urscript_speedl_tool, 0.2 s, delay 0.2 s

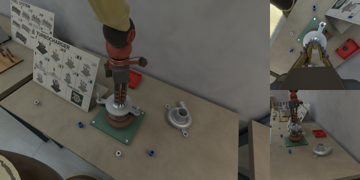R -25 460 340, 0 100 0, -28 0 96, 24. Base. Camera 672, 7 78 63, 100 -9 0

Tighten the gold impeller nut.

speedl(in_tool([0.002, -0.002, -0.002, 0.01, 0.02, -0.15]), a=5)
rq_move(241)
set_base([0.000, 0.000, 0.00])
